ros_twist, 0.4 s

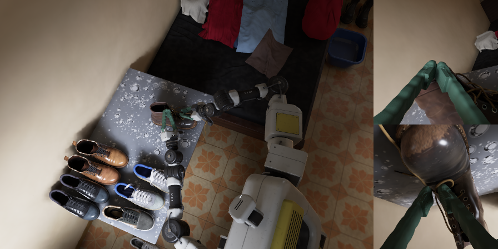R 670 -454 85, 71 1 -70, 5 100 6, 10. L 734 -386 190, 52 -85 10, -57 -43 -70, 0. Camera 352 135 1540, 17 -34 -93, -93 -38 -4

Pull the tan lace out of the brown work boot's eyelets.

right_twist: {linear: {x: 0.013, y: 0.001, z: -0.014}, angular: {x: 0.00, y: 0.00, z: 0.00}}
right_gripper: {position: 0.010}
left_twist: {linear: {x: 0.000, y: 0.000, z: 0.000}, angular: {x: 0.00, y: 0.00, z: 0.00}}
left_gripper: {position: 0.000}
